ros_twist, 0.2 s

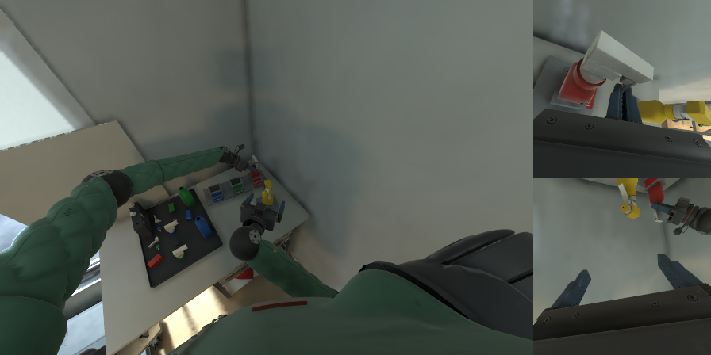R 491 -131 348, 77 -52 -36, 56 83 0, 110. L 836 -168 154, -21 -78 -59, -88 -12 46, 3. Base. Camera 138 -22 900, 63 -19 -75, -29 -96 0

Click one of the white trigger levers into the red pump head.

right_twist: {linear: {x: 0.000, y: 0.000, z: 0.000}, angular: {x: 0.00, y: 0.00, z: 0.00}}
right_gripper: {position: 0.110}
left_twist: {linear: {x: 0.031, y: 0.001, z: 0.005}, angular: {x: 0.00, y: 0.07, z: 0.00}}
left_gripper: {position: 0.000}
cmd_vel: {linear: {x: 0.000, y: 0.000}, angular: {z: 0.00}}
